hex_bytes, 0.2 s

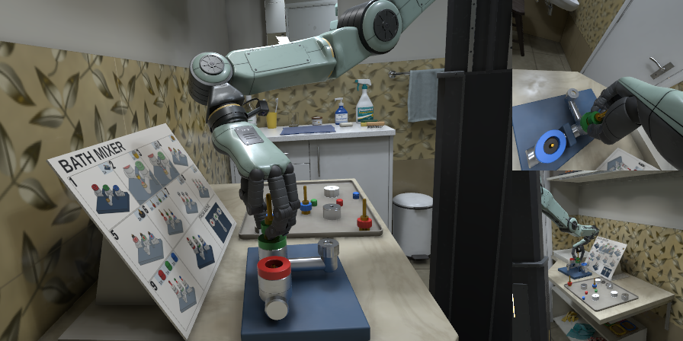R 6 214 537, 0 100 0, 55 0 -84, 23, tips 20 35 148, 31 78 150, 7 76 149, -14 51 67. Base. Camera 337, -2 23 97, 100 7 0

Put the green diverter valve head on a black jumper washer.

8008008008017FE881ED27FF8127FB8008008007F67F17F9800800800800800800
